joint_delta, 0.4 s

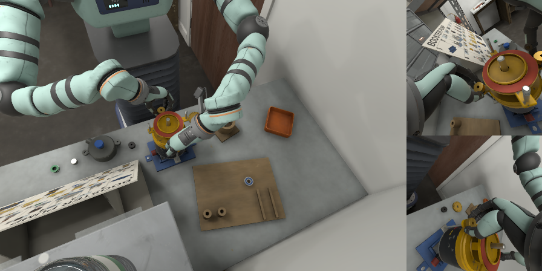R joints 57 38 -41 113 105 -92 -7, 427 -22 172, 18 3 -98, -20 98 -1, 16, tips 13 26 104, 20 55 106, 5 54 105. L joints 79 29 -56 66 120 -80 -5, 557 -18 172, -18 -3 -98, -24 97 1, 15, tips 11 -25 104, 21 -54 106, 5 -52 105. Torso joints 229. Base. Camera 803 -100 760, -38 25 -89, 40 91 8

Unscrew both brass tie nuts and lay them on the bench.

R548472489378723388231485t502517494i498490497m500492497 L500578432672283660854485t504483494i498511496m500506497
